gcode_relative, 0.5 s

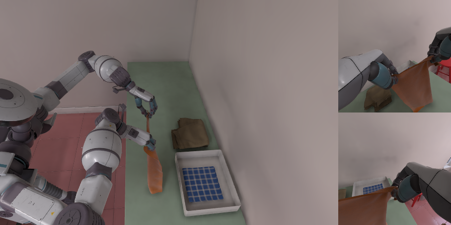R 660 -44 491, 38 21 -90, 75 -64 17, 0, tips 22 52 151, 29 72 154, 6 69 153. L 664 142 517, 14 -28 -95, -96 21 -21, 0, tips 22 -53 151, 30 -72 155, 6 -69 154. Base. Camera 615 -738 1371, 14 71 -69, 99 -13 6

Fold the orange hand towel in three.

T1 G91 G1 X-22.7 Y31.2 Z-7.7 A0.4 B1.7 C0.0 S0.5
T2 G91 G1 X-22.9 Y30.6 Z-7.4 A0.2 B1.9 C0.1 S0.0
